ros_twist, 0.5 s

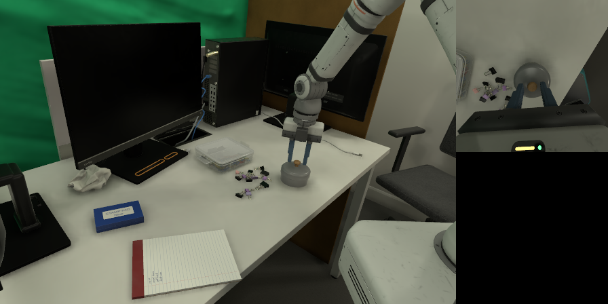R 522 211 817, -1 -1 -100, -33 -94 1, 34. Camera -305 473 1250, 89 -5 -45, -3 -100 6

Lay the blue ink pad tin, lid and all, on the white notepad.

twist: {linear: {x: -0.057, y: 0.125, z: 0.054}, angular: {x: 0.00, y: 0.00, z: -0.17}}
gripper: {position: 0.057}
